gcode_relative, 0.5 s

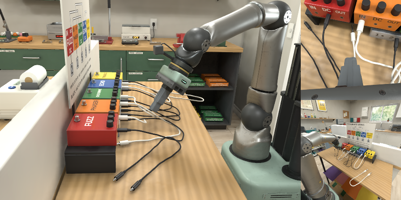R 465 218 114, 52 17 -84, 31 -95 0, 0. Camera 536 941 409, -7 -93 -35, -100 7 3

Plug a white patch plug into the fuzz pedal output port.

G91 G1 X39.9 Y15.7 Z-47.0 A1.2 B-3.9 C0.0 S0.1
